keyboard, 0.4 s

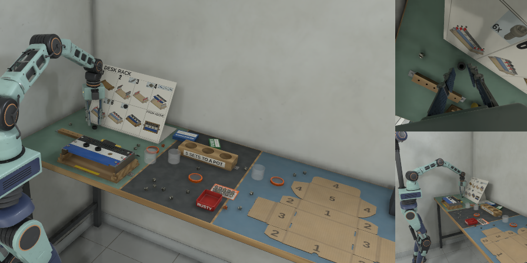R -419 914 1831, 0 100 0, 92 0 40, 37. Base. Camera 962, 4 45 89, 100 -9 0

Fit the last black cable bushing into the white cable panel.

> f19 w5 x5
